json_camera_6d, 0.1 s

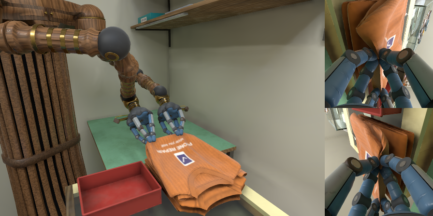R -52 139 909, 45 71 -55, 47 34 82, 5, tips 0 -11 181, 14 2 182, 1 14 182, -10 -1 184. L 74 120 971, 31 73 -61, 80 -55 -24, 5, tips 0 12 180, 12 -5 180, 1 -13 180, -11 3 180. Base. Camera 1377, -3 -96 -28
{"right": {"position": [-0.052, 0.139, 0.909], "rotation": [-0.761, 0.622, 0.182, 0.470, 0.337, 0.816], "gripper": 0.005, "thumb": [0.000, -0.011, 0.181], "index": [0.014, 0.002, 0.182], "middle": [0.001, 0.014, 0.182], "ring": [-0.010, -0.001, 0.184]}, "left": {"position": [0.074, 0.120, 0.971], "rotation": [0.509, 0.414, 0.755, 0.803, -0.545, -0.242], "gripper": 0.005, "thumb": [0.000, 0.012, 0.180], "index": [0.012, -0.005, 0.180], "middle": [0.001, -0.013, 0.180], "ring": [-0.011, 0.003, 0.180]}, "base": [0.000, 0.000, 0.000]}

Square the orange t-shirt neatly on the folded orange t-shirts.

{"right": {"position": [-0.054, 0.133, 0.911], "rotation": [-0.767, 0.614, 0.185, 0.466, 0.335, 0.819], "gripper": 0.000, "thumb": [0.000, 0.009, 0.168], "index": [-0.017, 0.000, 0.162], "middle": [0.000, -0.017, 0.163], "ring": [0.022, 0.000, 0.165]}, "left": {"position": [0.072, 0.114, 0.973], "rotation": [0.505, 0.408, 0.761, 0.807, -0.536, -0.248], "gripper": 0.000, "thumb": [0.000, -0.008, 0.168], "index": [-0.014, 0.000, 0.163], "middle": [0.000, 0.012, 0.164], "ring": [0.015, 0.000, 0.163]}, "base": [0.000, 0.000, 0.000]}
